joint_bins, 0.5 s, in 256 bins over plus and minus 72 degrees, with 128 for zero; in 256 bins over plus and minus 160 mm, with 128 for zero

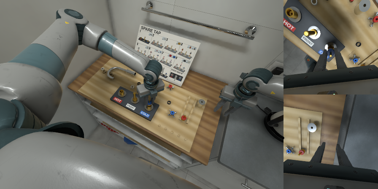R joints 79 43 -100 105 -103 75 -110, 571 -231 115, 0 0 -100, -10 -99 0, 42. L joints 83 34 -113 118 70 -69 135, 477 143 91, 0 0 -100, 72 -69 0, 27. Torso joints 826. Base. Head 24 56. Camera 121 28 738, 50 23 -83, 41 -91 0

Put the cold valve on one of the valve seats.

128 128 128 128 128 128 128 85 126 127 127 126 126 129 127 27 128 128 128 128 128 128
